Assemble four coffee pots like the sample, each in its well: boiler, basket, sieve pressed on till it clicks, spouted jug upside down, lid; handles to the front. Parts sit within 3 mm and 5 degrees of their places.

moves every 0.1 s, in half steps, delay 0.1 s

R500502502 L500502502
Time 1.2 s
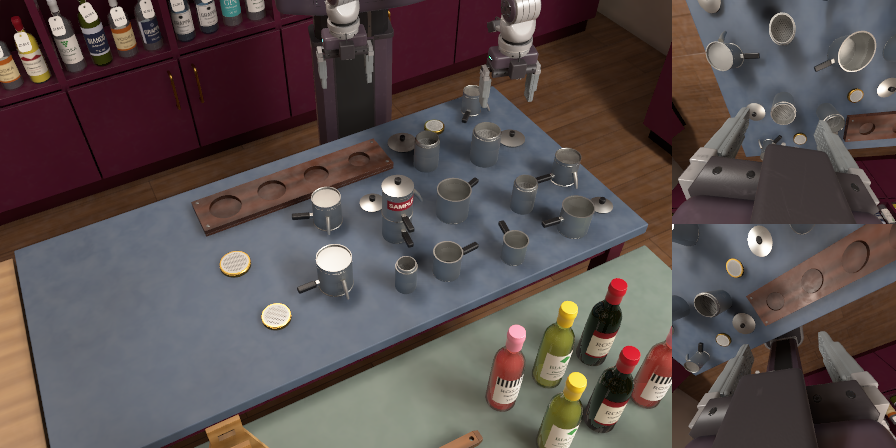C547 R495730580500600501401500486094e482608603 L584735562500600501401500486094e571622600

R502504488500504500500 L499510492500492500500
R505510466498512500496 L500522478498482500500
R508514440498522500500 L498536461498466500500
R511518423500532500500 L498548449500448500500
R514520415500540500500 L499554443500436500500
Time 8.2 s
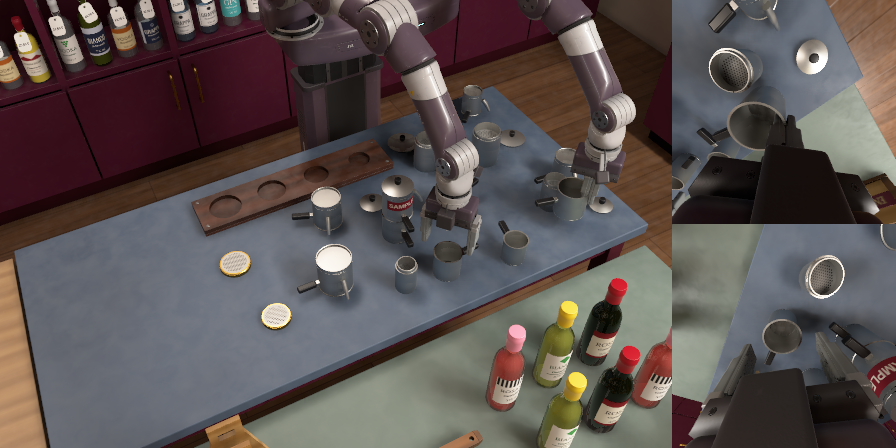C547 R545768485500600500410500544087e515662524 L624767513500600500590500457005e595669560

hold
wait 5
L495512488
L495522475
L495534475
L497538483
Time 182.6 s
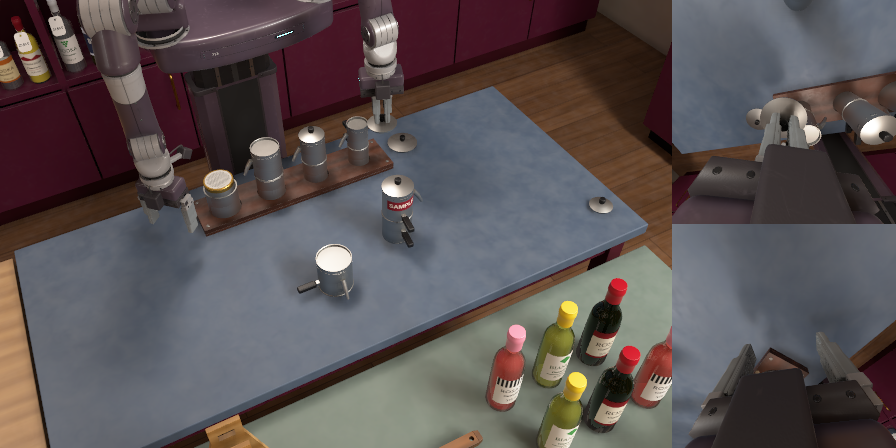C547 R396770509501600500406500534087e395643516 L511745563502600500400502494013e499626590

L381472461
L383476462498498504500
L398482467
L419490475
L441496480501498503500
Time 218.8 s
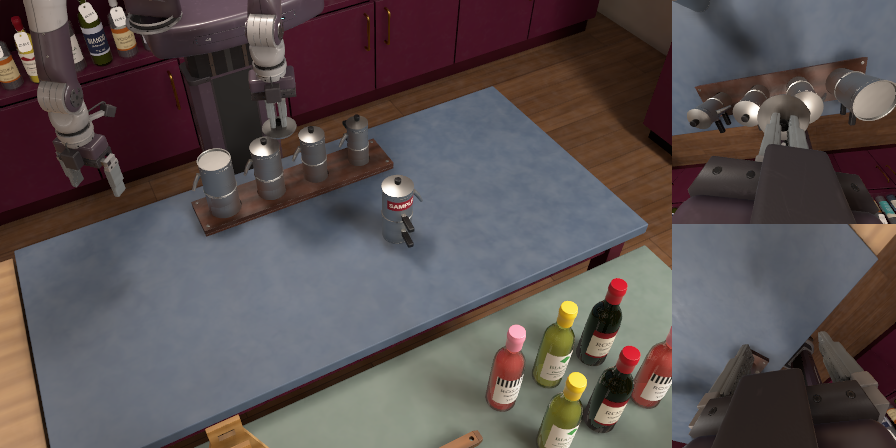C547 R363740509500600500406500534094e371620539 L456735550501600500400501491013e463621590

L470502483
hold
hold
hold
hold
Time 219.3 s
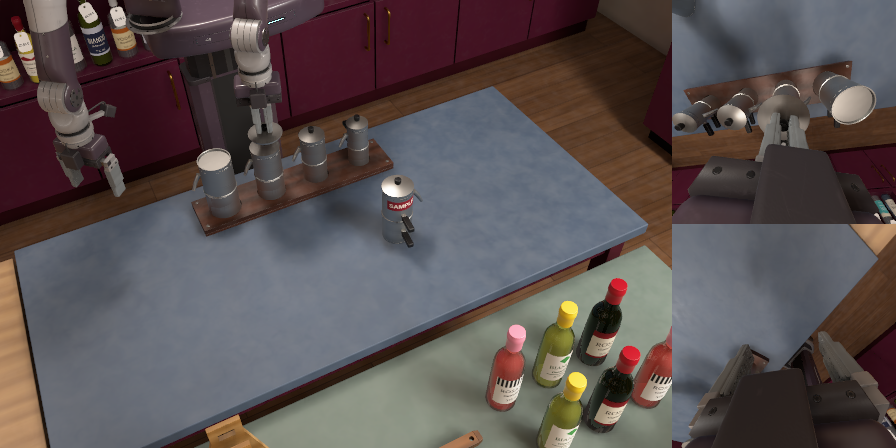C547 R363740509500600500406500534094e371620539 L448735546500600500400500491013e459623588

L489500495
L475500488
L456502476
L441504466
L430506461
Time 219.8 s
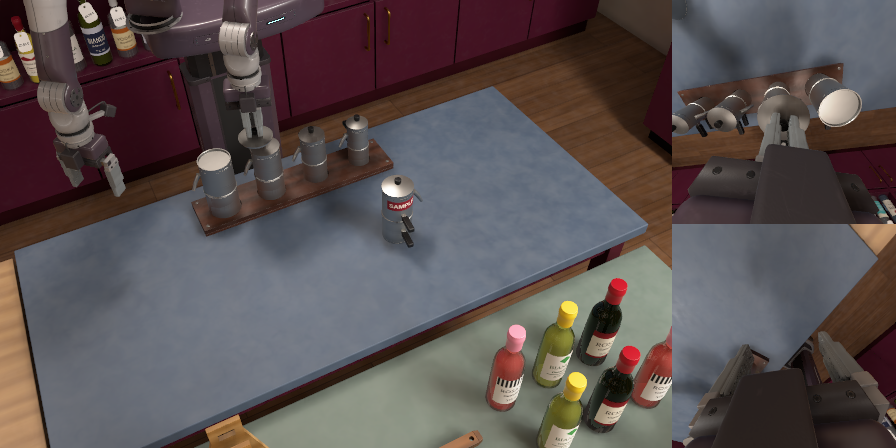C547 R363739509500600500406500534094e371620539 L442735542500600500400500491013e456625586

L433506460
L446506469
L463506480
L465506480
L461508479
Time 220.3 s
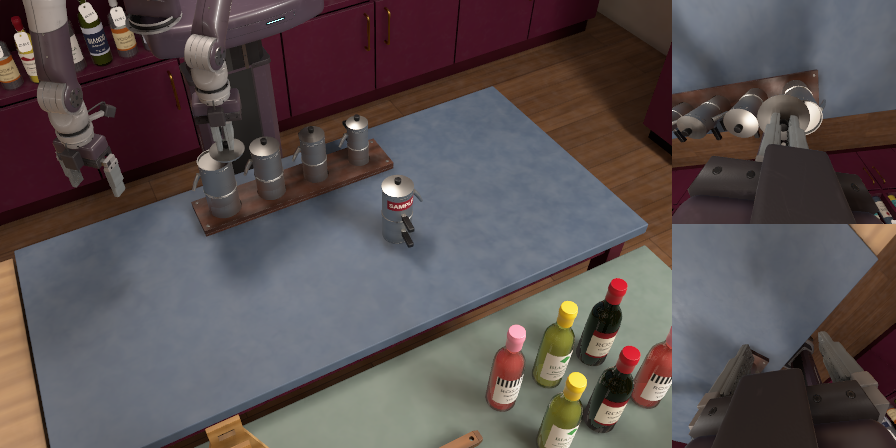C547 R363740509500600500406500534094e371620539 L427736534500600500400500491013e448633581

L463512480
L469512482
L480508490
hold
hold
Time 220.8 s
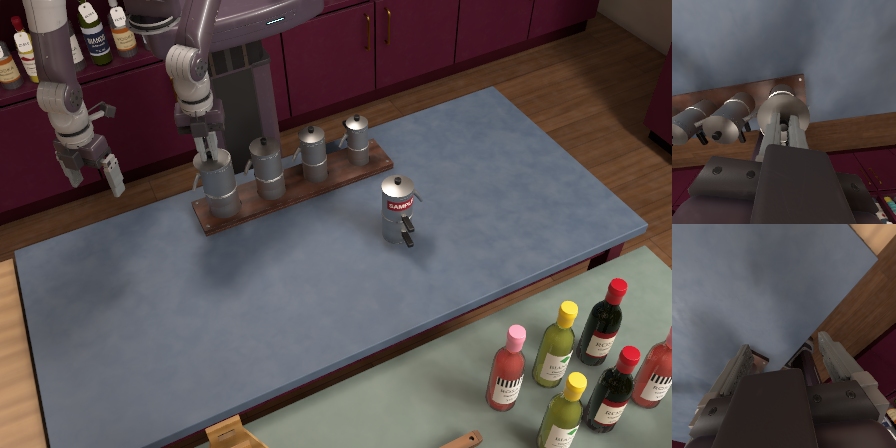C547 R363740509500600500406500534094e371620539 L419739529500600500400500491013e443639578

hold
hold
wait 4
R504500502 L504500502
hold
hold
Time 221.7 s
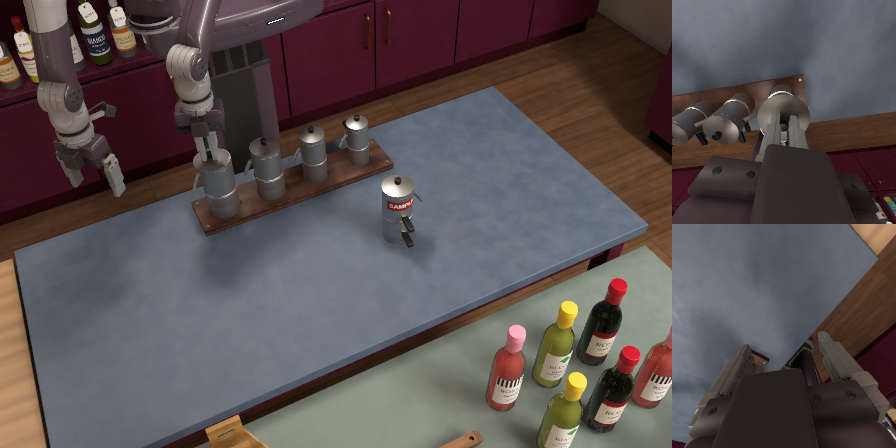C547 R363740509500600500406500534094e371620539 L420738529500600500400500491013e443639578

hold
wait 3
L499506520
L498512537
L495516542
L497514534
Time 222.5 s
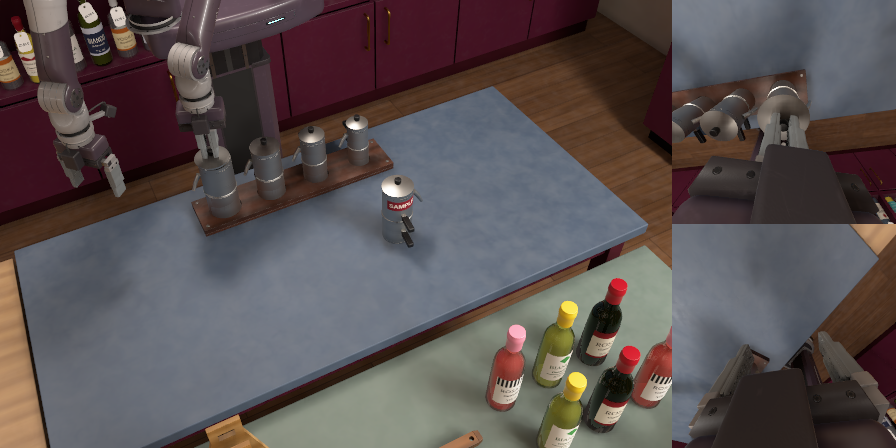C547 R364740509500600500406500534094e371620539 L419740532500600500400500491013e443638580

L498514521
L500514509
L501516503
L502516501
L502512501
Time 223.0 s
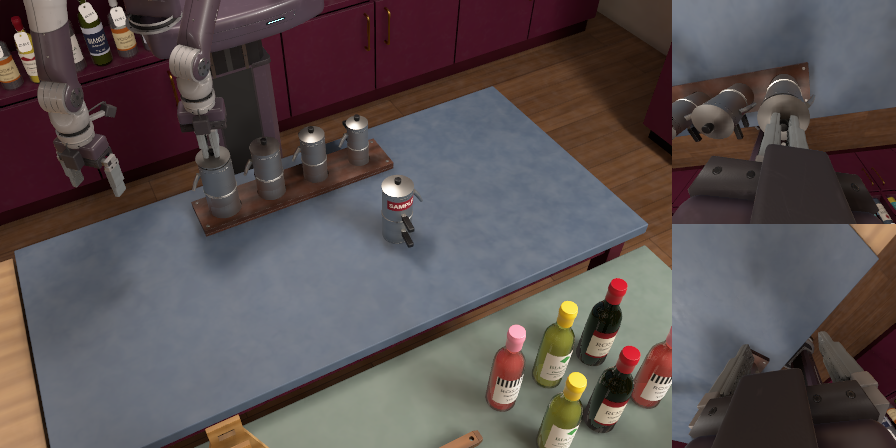C547 R364740509500600500406500534094e371620539 L419744537500600500400500491013e442638581

hold
L501502503
L501502503
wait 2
L501502503500500500521
hold
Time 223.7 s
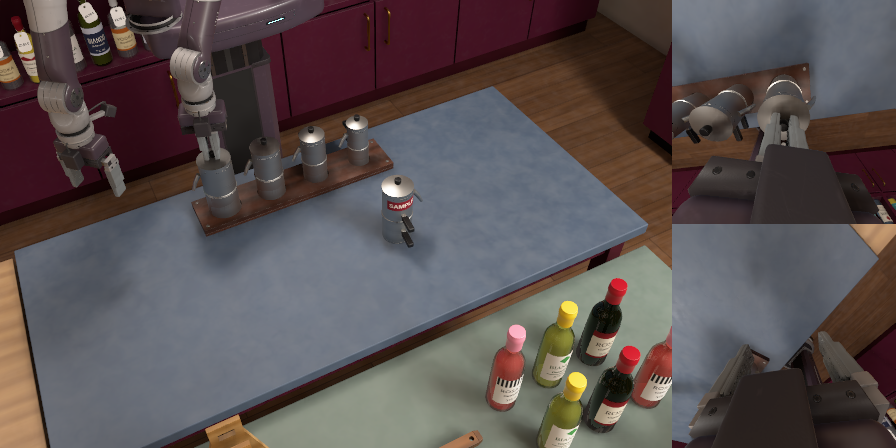C547 R364739509500600500406500534094e371620539 L419745537500600500400500491013e442639581

hold
hold
L502494501
L502482501
L502466501
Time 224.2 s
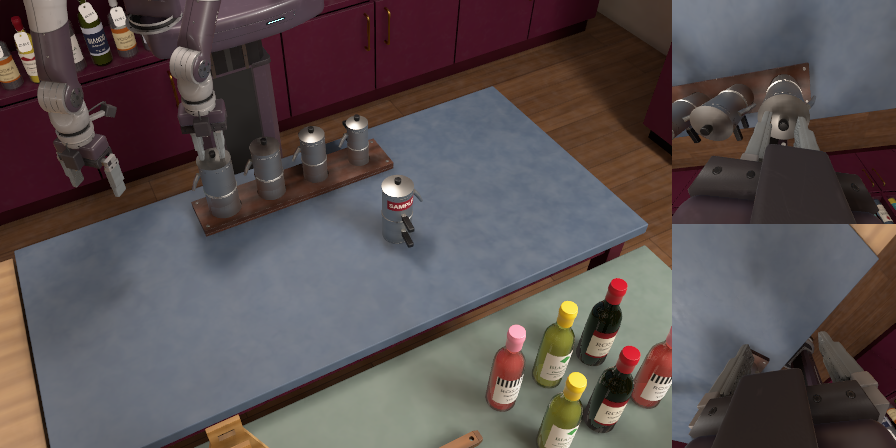C547 R364740509500600500406500534094e371620539 L419744537500600500400500491034e442639581

L503448499
L507442490
L515444474
L519454467
L518468469
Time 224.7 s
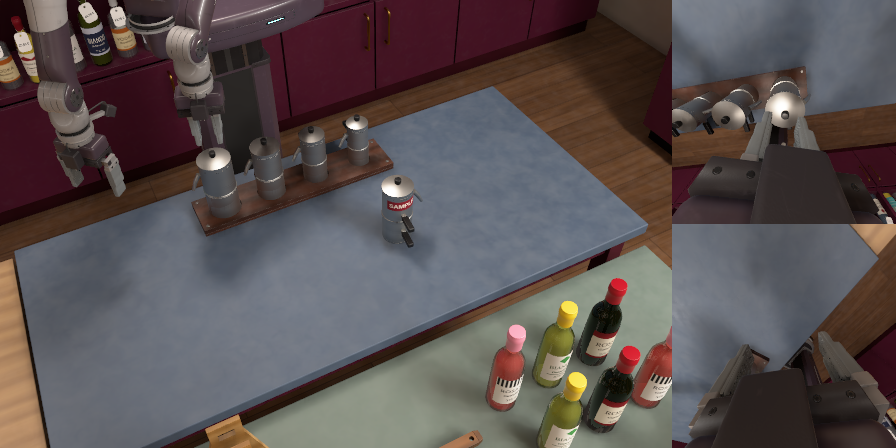C547 R363739509500600500406500534094e371620539 L420732534500600500400500491034e444632583

L512482479
L506492492
hold
hold
hold
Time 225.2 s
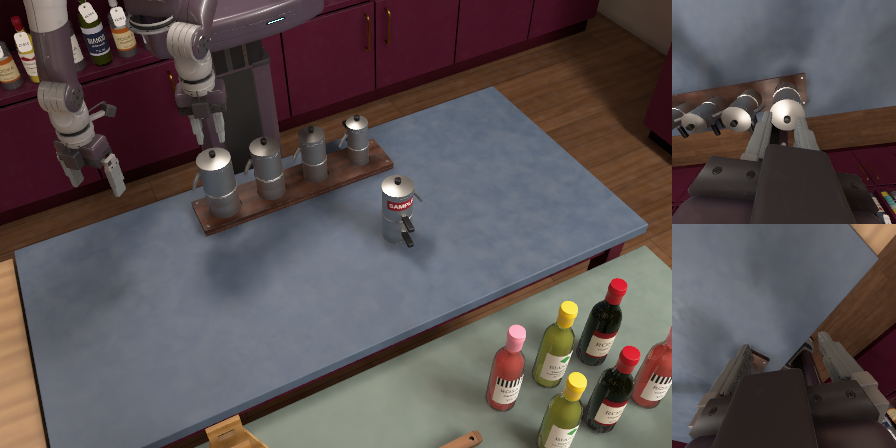C547 R364739509500600500406500534094e371620539 L422727529500600500400500491034e446631581

hold
hold
hold
hold
hold
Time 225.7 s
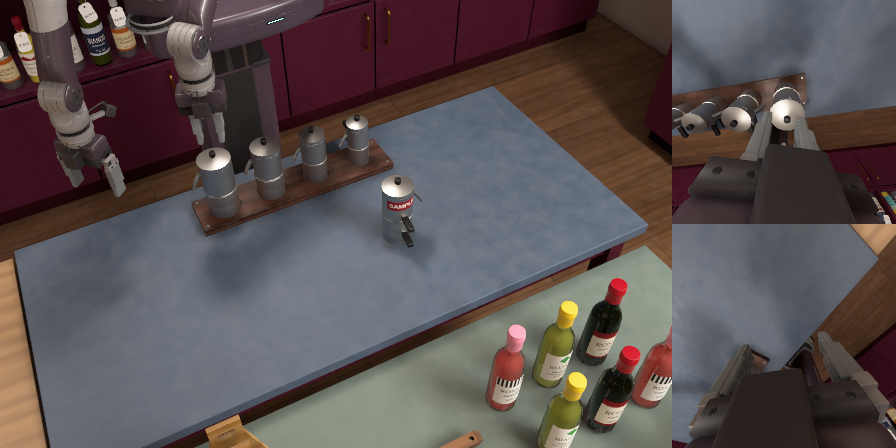C547 R364739509500600500406500534094e371620539 L422727529500600500400500491034e446631581

done
